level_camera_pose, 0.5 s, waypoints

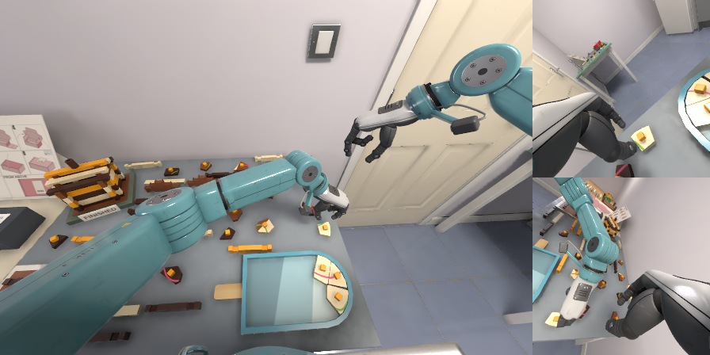R 231 279 345, 0 100 0, -88 0 48, 18, tips 15 24 125, 15 71 126, 6 43 74. L 186 476 290, -1 100 0, -100 -1 -5, 18, tips 15 -24 124, 16 -69 125, 6 -44 75. Base. Head -4 46. Camera 551, 0 72 69, 100 0 0
R558570336500600500412500548018t500500500i500500500m500500500 L547619322499600500400499495018t500500500i500500500m500500500 B500500500 E500500

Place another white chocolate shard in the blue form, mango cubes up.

R558570336500600500412500547018t500499500 L548622323500600500400500496018i500501500
